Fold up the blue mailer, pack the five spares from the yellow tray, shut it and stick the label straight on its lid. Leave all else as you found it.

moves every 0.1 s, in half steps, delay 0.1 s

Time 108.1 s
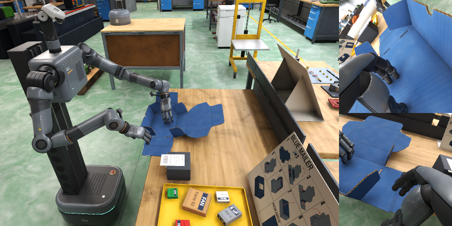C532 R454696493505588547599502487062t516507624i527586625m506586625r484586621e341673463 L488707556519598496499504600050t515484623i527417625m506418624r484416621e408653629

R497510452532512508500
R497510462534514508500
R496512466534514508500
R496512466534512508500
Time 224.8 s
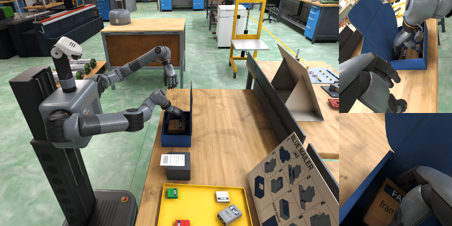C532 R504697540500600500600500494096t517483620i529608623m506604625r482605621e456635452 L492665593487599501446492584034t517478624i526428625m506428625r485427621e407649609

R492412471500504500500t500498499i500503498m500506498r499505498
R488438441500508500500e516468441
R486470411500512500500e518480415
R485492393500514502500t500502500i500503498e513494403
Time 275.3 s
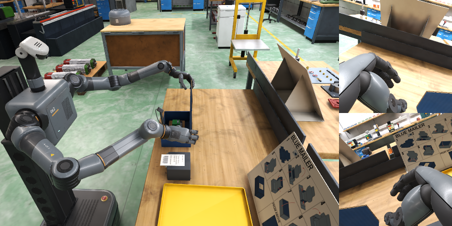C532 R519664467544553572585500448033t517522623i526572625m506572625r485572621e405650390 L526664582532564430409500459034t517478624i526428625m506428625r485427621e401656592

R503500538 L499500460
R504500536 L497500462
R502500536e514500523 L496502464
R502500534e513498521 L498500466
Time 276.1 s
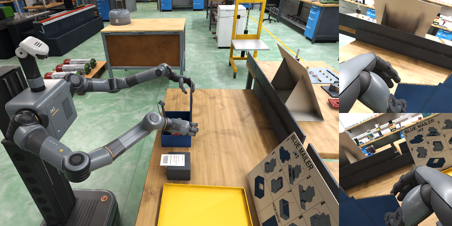C532 R520664480544553572585500448033t517522623i526572625m506572625r485572621e411651399 L525664568532564430409500458034t517478624i526428625m506428625r485427621e400660591

hold
hold
Rt500502500i500496500m500497500r500496500 Lt500497500i500503500m500503500r500502500
Rt500505500i499494500m500495500r501494500 Lt500495500i500505500m500505500r500504500
Ri499494500m500495500r501494500 Lt500495500m500505500r500504500
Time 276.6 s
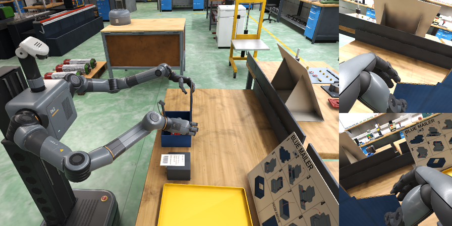C532 R520664481544553572585500448031t517523623i526570625m506571625r485570621e411651399 L525664568532564430409500458031t517477624i526429625m506429625r485428621e400660591

Rt500504500i499494500m500495500r501494500 Lt500495500i500505500m500505500r500504500
Rt500503500i499494500m500495500r501494500 Lt500496500i500505500m500505500r500504500
Rt500503500i499494500m500495500r501494499 Lt500496500i500505500m500505500r500504500
Rt500504500i499493499m500494499r501494499 Lt500496500i500505500m500505500r500504500
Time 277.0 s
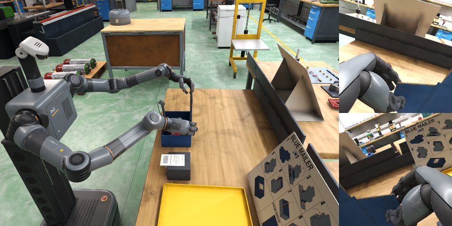C532 R520664480544553572585500448019t517528623i525562625m506565625r486562621e411651399 L525664568532564430409500458019t517471624i525436625m506436625r486434621e400660591

Rt500504500i499493499m500500499r501494500 Lt500496500i500505500m500505500r500504500
Rt500504500i499494500m500502500 Lt500496500i500505500m500505500r500504500
Rt500504500i500496500m500502500r500495500 Lt500496500i500505500m500501500r500504500
Rt500504500i500496500r500495500 Lt499495500i499505500m500499500r500504500
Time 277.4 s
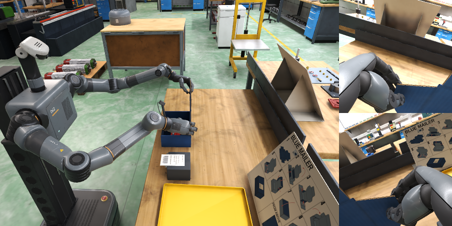C532 R520664480544553572585500448010t517532623i524555625m506564624r487556621e411651399 L525664568532564430409500458008t517466624i525442625m506441625r486438621e400660591

Rt500504500r500499500 Lt499495500i499506500r500504500
Rt500504500 Lt500495500r500504500
Rt500503499i500498499m500499500r500498499 Lt500495500i500502500r500504500
Rt501509497i499493497m500497499 Lt501496498i500504498m500502499r501507500
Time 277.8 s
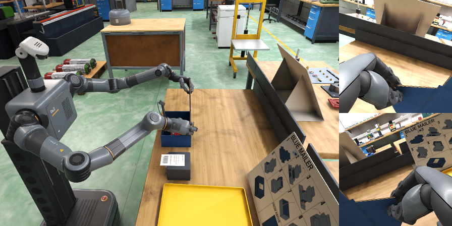C532 R520664480544553572585500448006t517536624i524553625m506564624r487554621e411651399 L525664568532564430409500458002t516462624i524446626m506440625r487443621e400660591

Rt502516494i499489496m500495499r500496498 Lt501489495i499508496m500504498
Rt502518493i499489495m500496498 Lt502483493i499512495m500506498
Rt502518493i499489495m500496498 Lt503482493i499512495
R498500500500502500500i499489495m500498499 L498498500
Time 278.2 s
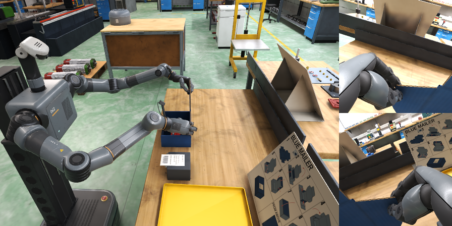C532 R520664481544553572585500448001t517538623i524551624m506559623r487554621e411651399 L525664568532564430409500458000t516460623i524447625m506442624r487450621e400660591

R492500501500506498500 L492498499502496498500i499512495
R482500505498510496500t503517494 L486498499502492496500
R471500508496514494500 L478500497502490496500
R465500514494518494500 L472500494502488496500
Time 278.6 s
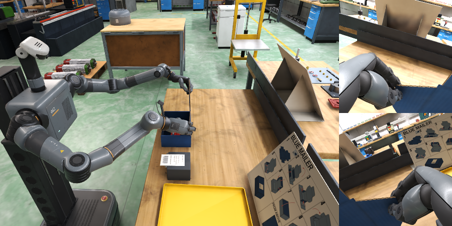C532 R518664481549553569582497443000t517538623i524551624m506559623r487554621e410654399 L524664568536565432411502455000t516459623i524447625m506442624r487450621e397662593

R462498524495522492500 L467498488504484494500
R462498532493524491500e508514529 L465498482505482492500
R463498542493524491500i499487495e515508541 L466500472505482492500m500506497
R469498550493524491500t503513495i499485494m500498500 L468500464505482492500
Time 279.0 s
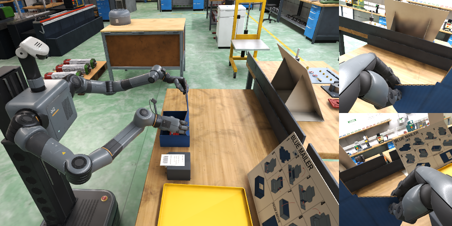C532 R511664484563554556571490430000t516541622i524554625m506559623r487553621e411657404 L517664567547565440418508444000t516458622i524446625m506441624r487450621e389668595

R476498553490524493500 L473502460505482492500t504486495i499515494
R484500553490524493500 L477502458507482492500t503486494i499517493m500503499
R489502551491522491500 L481502455506480494500t502485494i499515494m500501500
R489506547493522491500 L485504455506480494500
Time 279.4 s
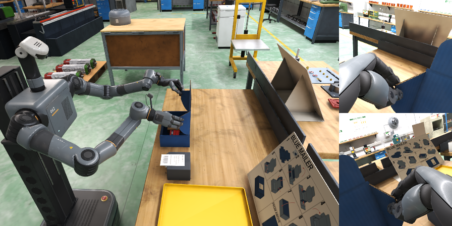C532 R506664492575553540556482419001t519538623i524556626m506557623r487550619e415659418 L511663561559564451427515433000t518459623i524443626m506446622r487450621e386675591

R482514533499518486500 L489508457506482494500e504524476
R470522522503514480500 L487512461505486492500
R467528514505510478500t497515494 L478518472499490490500
R469530512505510478500e480542523 L471522484495494488500
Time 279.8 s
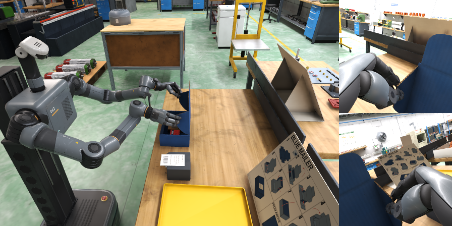C532 R502666497586543528540476412002t521538623i524556626m506557623r487550619e414663425 L508665554568562462439520424001t519461624i524442626m506445623r487450621e385681586

R471534510505510478500e474550528 L468526492495496488500t498483493m500501499
R473538510505512480500e474548532 L468530494495498488500
R475540508503512480500e478536531 L472532494495498488500
R479540509503512478500 L474534492495498488500
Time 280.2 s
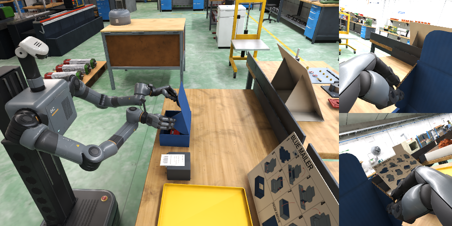C532 R496671498594527521527475407002t519538623i524556626m506557623r487550619e409672432 L501670554576554463445522419001t519461624i524442626m506446622r487450621e375689584

R484538507503510480500e480526533 L478536493495498488500
R487536507501508484500e463544538 L480536493495498490500
R492530505501506488500e453552541 L484532495495498492500
R496526504501506492500e455544537 L490526495496498494500
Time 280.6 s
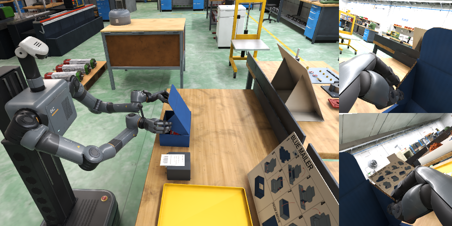C532 R492676498598512513516475405001t518538623i524555626m506557623r487550619e402680439 L497676554582544464451523416001t518461624i524442626m506446622r487450621e366694579

R500518502e472524522 L496518494
R504512502498500500500
hold
L502506494
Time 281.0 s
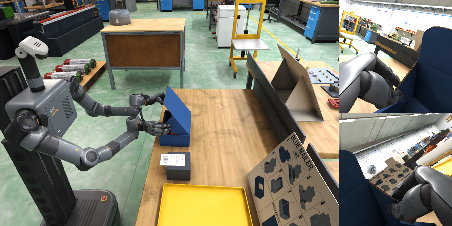C532 R492678498599508510512475404001t518538623i524555626m506557623r487550619e398683442 L495678555584541465453524415000t518461624i524442626m506446622r487450621e365696577

Rt499518492i498480491m500499499 Lt499487495i499513495
Rt501528487i498474488m500496498r500499500 Lt500496499i500505499
Rt502529486i498473487 L500506496t500501500i500499500m500499500r500499500
R504506502r500498500 Lt500501500i500499500m500498500r500498500
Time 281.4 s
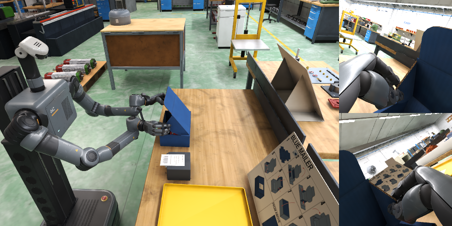C532 R492678498599508510512475404000t517540623i524555626m506554621r487550619e398683442 L495678554584542464452524415002t518462624i525440627m506446622r487450621e364696578

Ri498472486 L500504498t500502499i500499499m500497500r500497500
L500504500t500502499i500499499m500497500r500497500
Rr500498499 L496502504t500506500i500495499m500494501r499493500
L485498515t499511500i501491498m500487502r499490500
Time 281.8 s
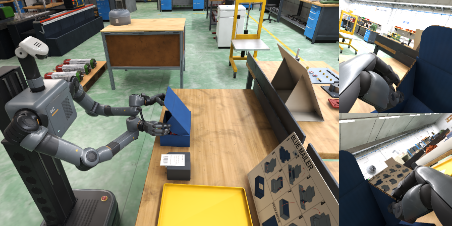C532 R492678498599508510512475404000t517540623i524555626m506553621r487548619e398683442 L495678554583542464452524416009t518465623i525436626m506442622r487445621e364696578

L470494530t499515500i501486497m500483502r499486500
L457490547t499517500i502484498m500482501r499484501e449484537
L452486557502502500500t500518500i501485500m500481501r498482501
L472468556512510505500t500513500i501492501
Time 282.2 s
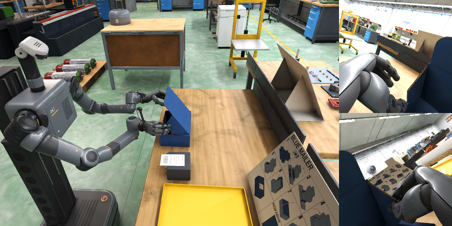C532 R492678498599508510512475404000t517540623i524555626m506553621r487547619e398683442 L486676563583543464451524416048t517484623i527418624m506420624r485426621e354692585

L501452546519516509500m500494500r499489500
L524442536525518512500m500500499
L534440528527520514500m500501500e539400579
L536440524527520514500e541388573
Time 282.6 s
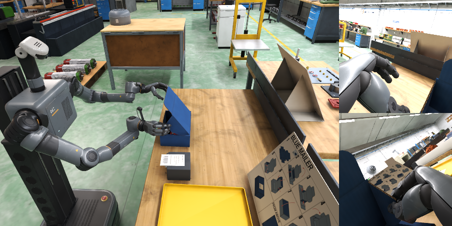C532 R492678498599508510512475404000t517540623i524555626m506553621r487547619e398683442 L489666571574556462438533429060t517491623i527415625m506415624r484416621e358675601

L537440522527520514500
L535440516527520514500
L532442506525520512500
L529446490525520512500
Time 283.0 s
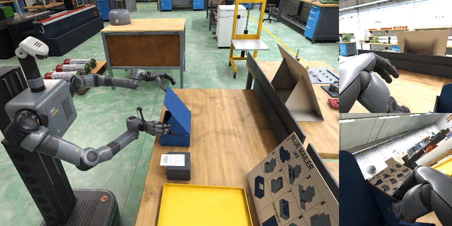C532 R492678498599508510512475404000t517540623i524555626m506553621r487547619e398683442 L496654574562570464425539447060t517492623i527415625m506415625r484416621e366652611

L526450474527520512500
L523452459527520514500
L519456453527520514500
Rt502527487 L517458451525518514500
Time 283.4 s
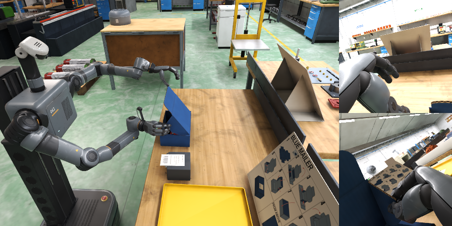C532 R492678498599508510512475404000t517540623i524555626m506553621r487547619e398683442 L500644567549582471414540467060t517492623i527415625m506415625r484416621e375635611

L518458447525520512500
L518462439525520512500
L518468435525520514500
Ri498471485 L513484425523518512500
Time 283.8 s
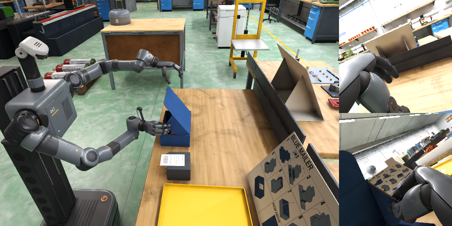C532 R492678498599508510512475404000t517539623i524555626m506553621r487547619e398683442 L503637554538591481407536488060t517492623i527415625m506415625r484416621e389633606

L508502416519516509500
L504514412518512507500
L504518414516512507500
L504520416514512507500
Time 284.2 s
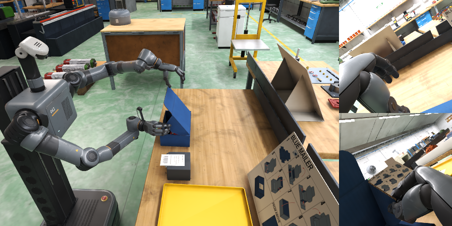C532 R492678498599508510512475404000t517539623i524555626m506553621r487547619e398683442 L504639536530595490405531502060t517492623i527415625m506415625r484415621e402634597

L503518420514510507500e545498459
L502514434512508505500
L501510452508506505500
L500508476504504502500
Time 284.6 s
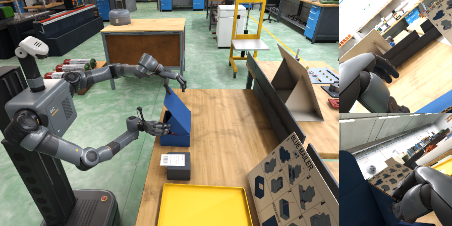C532 R492678498599508510512475404000t517539623i524555626m506553621r487547619e398683442 L504642522526597497404526511060t517492623i527415625m506415625r484415621e410634590

L500502494
hold
hold
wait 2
L502502502
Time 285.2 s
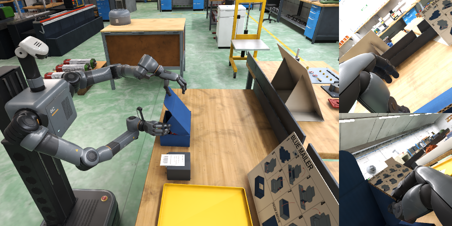C532 R492678498599508510512475404000t517539623i524555626m506553621r487547619e398683442 L504642521526597497404526511060t517492623i527415625m506415625r484415621e411634589

hold
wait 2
Rt501526488 L486506505
L469514508
L461524509
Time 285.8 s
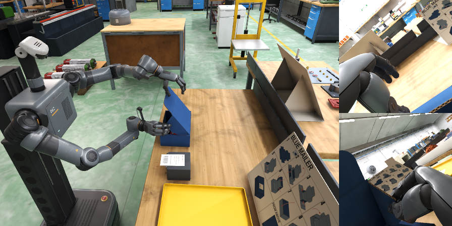C532 R492678498599508510512475404000t517539623i524555626m506553621r487547619e398683442 L501643522526597497404526512060t517491623i527415625m506415625r484415621e408635591

L463534508500500502500
L472544504501500512500
Rt503528487 L482552501503500520500t499504500
L496558500502500526500t499506500
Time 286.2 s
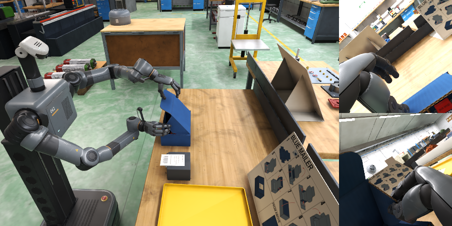C532 R492679498599508511512475404000t516538623i524554626m506553621r487547619e398683442 L495651523519598498403520511056t517488623i527415625m506415625r484415621e405637594

L504562500504500530500
L514558499504500530500t499506501
L518552497502500528500
L520542497503500522500
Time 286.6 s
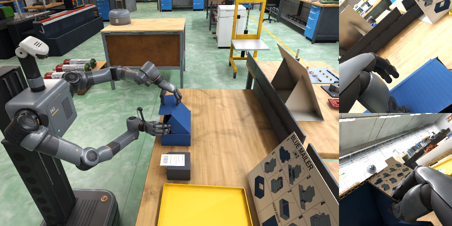C532 R492679498599508511513475404000t516538623i524553626m506553621r487547619e398683442 L496662523498600500401498511062t517493624i527415625m506415625r484415621e411638589

L518530497503502516500
L510518499501502508500t500499500
R500498500 L504510500500500502500t500497500
Lt500496500
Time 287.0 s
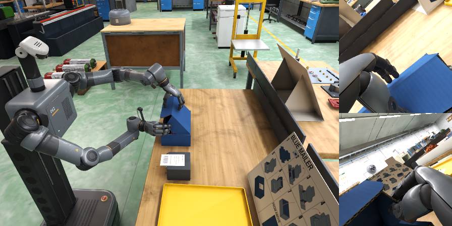C532 R492679498599508511513475404000t516538623i524553626m506553621r487547619e398683442 L498665523490599501401490512065t516497624i527415625m506415625r484415621e414638585

Lt500495500
Rt502522491i498478490 Lt500494500
R498498500t501508498i499492498 Lt500493500
R496498500t500499500i500501500m500501500r500501500 Lt500493500
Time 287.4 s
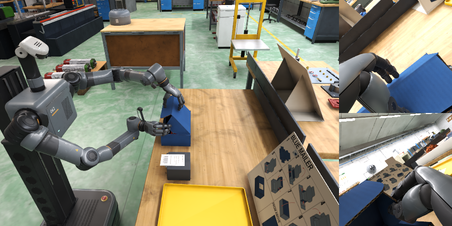C532 R492679498599508511512475404000t517537624i524554626m506553621r487547619e398683442 L498665523490599501401490512063t516495624i527415625m506415625r484415621e414638585

R494500502t500499500i500501500m500502500r500502500 Lt500493500
R494500502t500499499i500503499m500503500r500503500
Rt500499499i501506500m500503500r500503500 Lt501493500
R492500499t500496499i501509500m500506501r499508501 Lt501493500
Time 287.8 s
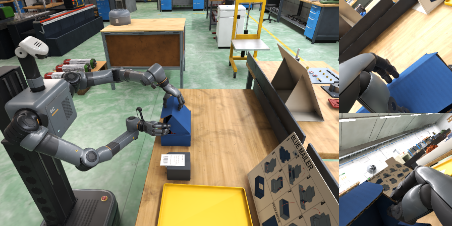C532 R491678498599509511513474404005t517534623i524556626m506556621r487549618e398683442 L498665523490599501401490512062t516493623i527415625m506415625r484415621e414638585

R476500498t500490500i502516499m500514503r499515502 Lt501493500
R460498493t500492500i501510499 Lt501493500
R445492482i500505499m500507502r499511501
R442488466m500501501 L502506500
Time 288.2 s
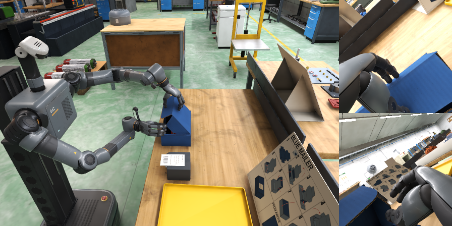C532 R483677497599509511513474404026t517526623i526569625m506569624r486564620e395687437 L498665523490599501401490512060t517492623i527415625m506415625r484415621e413638585

R454482439i500499500 L500514500500498494500t500493500
R474478416r500502500 L496522502499496488500e483508521
R484476409e453530431 L492532501499496482500
R486478415e441532446 L490540503499496480500
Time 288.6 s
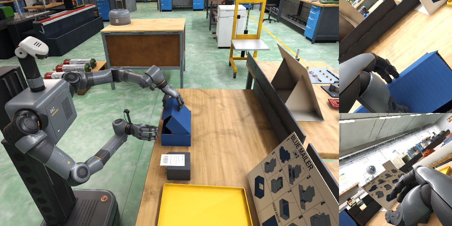C532 R475673481599509512514474404026t517526623i525568625m506568624r486568621e388692422 L497668523498600501401498510059t516490623i527415625m506415625r484415621e410640589

R488482433 L490544503497498480500
R493486453 L494544504497500480500t501495500
R500496474 L496538502499500484500
L496530502499500486500t501496500m500501500
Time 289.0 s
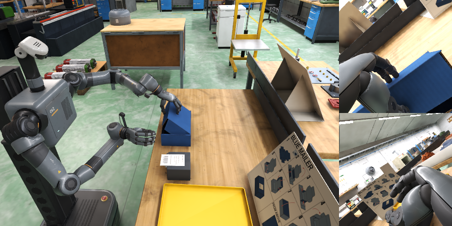C532 R473670470599509511513474404026t517526623i525568625m506568624r485568621e382694414 L495675523512599499401512509060t517491623i527415624m506414625r484415621e405645593

hold
L502512500t501495501
L504508500t500495501
Lm500502500
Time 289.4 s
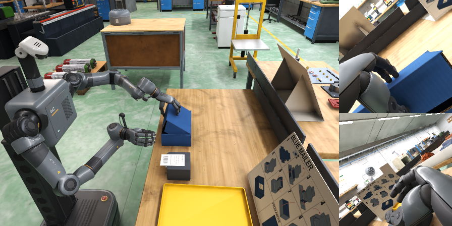C532 R473670470599509511513474404026t517526623i525568625m506568624r485568621e382694414 L495677523516599499402516509061t517492624i527415624m506414624r484415621e403646595

hold
Lt500497500i500502500m500501500r500501500
Lt500494500i500505500m500502500r500505500
R504502500 Li500504500
hold
Lr500501499
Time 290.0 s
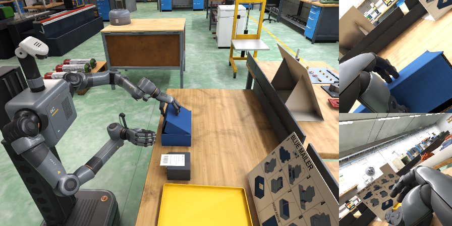C532 R474670470599509511513474404026t517526623i525568625m506568624r485568621e382694414 L495677523515599499402515509060t517492624i527416624m506415624r484419622e403646594

hold
hold
L506510500501500492500r500501500
L506516498499500484500
L498524500497500478500i500502500
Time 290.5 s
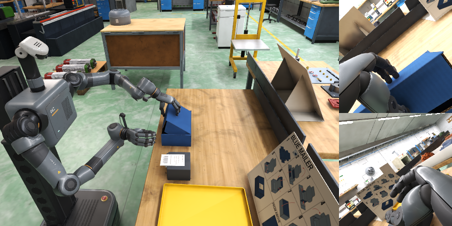C532 R474670470599509511513474404026t517526623i525568625m506568624r485568621e382694414 L495678523519598499402519509059t517492624i527417624m506416624r484420621e402648595

L492530501498500474500
L490528501500500476500
L492524501499500482500r500501500
L496516500499500490500t501497500
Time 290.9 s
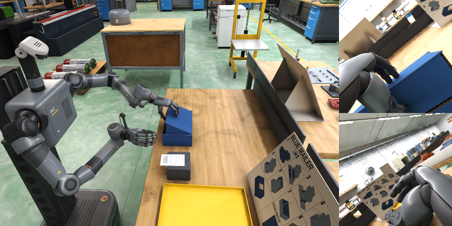C532 R474670470599509511513474404026t517526623i525568625m506568624r485568621e382694414 L494682523535593497407536508058t517491624i527417624m506416624r484420621e396653598

Lt501499500i500501500
Lm500499500
Lt500499500i500499500
Lt500499500r500500501
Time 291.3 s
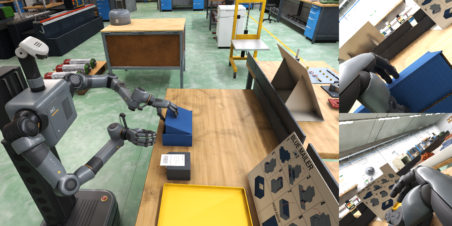C532 R474670470599509511513474404026t517526623i525568625m506568624r485568621e382694414 L493683523538592497408538508059t517492624i527416624m506415624r484420621e395654598

L500502500501500508500t500499500i500501500m500501500r500500501
L498498502501500516500t500501500i500501500m500501500r500499500
L496496504500500524500i500499500m500499500r500499499e516470499
L492498503502500530500t500503500i500498500m500498500r500498499
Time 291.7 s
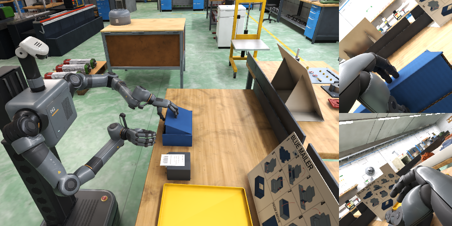C532 R474670470599509511513474404026t517526623i525568625m506568624r485568621e382694414 L493682524529596497405529509061t517492624i527415624m506413624r484419621e397650598

L490504503502500526500t500503500i500498500m500498500r500498500
L490512503501500520500t500505500i500495500m500497500r499494500
L492522501501500512500t500503500r499491500
L496530502i500497500
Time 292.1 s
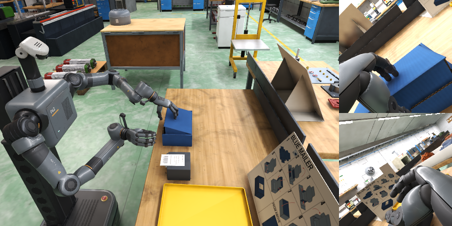C532 R474670470599509511513474404026t517526623i525568625m506568624r485568621e382694414 L490684524515599499402515509071t517496624i528409624m506408624r484412621e400648597

L498536502r500496500
L498534502i500500501
L500524502t500501500
Li500501500
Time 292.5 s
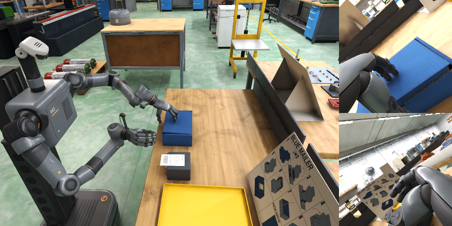C532 R474670470599509511513474404026t517526623i525568625m506568624r485568621e382694414 L489690524514599499401514509072t517497624i528408625m506408624r483408621e399650597

Lm500501501
hold
Rt500498500i500502500m500502500r500502500
R498500496494498504500 L502508502
R497498490485494509500 L502512502
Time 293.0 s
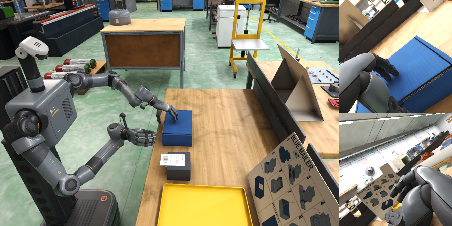C532 R474670469599510511514473405029t516524623i526570625m506569624r485570621e382694414 L489690524514599499401514509072t517498624i528409625m506409625r483408621e399650597

R493498485477490512500 L500512500m500501500
R491496481471488514500 L500510500
R491496479469488518500 L500510500
R491496479469488518500e492480447 L500506500
